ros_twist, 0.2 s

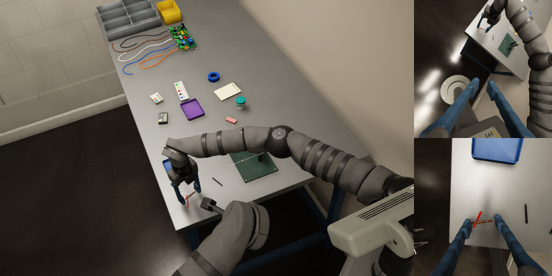R 692 -153 37, -2 -1 -100, -29 -96 2, 57. L 340 16 380, 24 -41 -88, -20 -91 37, 20. Camera 66 438 1288, 43 -51 -75, -83 -55 -10

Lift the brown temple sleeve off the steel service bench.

right_twist: {linear: {x: 0.009, y: 0.029, z: -0.006}, angular: {x: -0.03, y: -0.03, z: -0.67}}
right_gripper: {position: 0.053}
left_twist: {linear: {x: 0.000, y: 0.000, z: 0.000}, angular: {x: 0.00, y: 0.00, z: 0.00}}
left_gripper: {position: 0.020}
